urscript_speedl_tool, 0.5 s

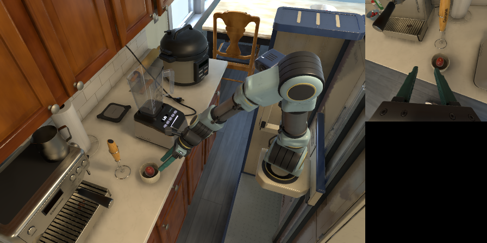R -114 818 571, -64 76 -10, 9 20 97, 43. Camera 985, -3 71 70, 100 4 0

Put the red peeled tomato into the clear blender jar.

speedl(in_tool([-0.004, 0.040, 0.069, -0.59, -0.07, 0.25]), a=5)
rq_move(117)
